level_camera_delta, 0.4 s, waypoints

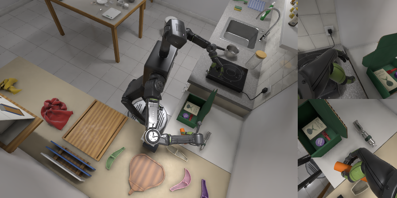R 380 1127 366, -52 74 42, 82 58 0, 24, tips 15 23 124, 23 60 125, 5 63 125, -10 43 56, -22 42 51. L 655 987 855, -18 81 -56, -86 15 49, 59, tips 15 -10 125, 24 -84 126, 7 -84 125, -10 -40 66, -22 -39 59. Base. Camera 1240, 8 86 50, 100 -9 0

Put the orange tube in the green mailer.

R485464593499499505485t502534487i498484494m501482491r500499500l500499500 L500500500500500500501t500500500i500500500m500500500r500500500l500500500 B500500500
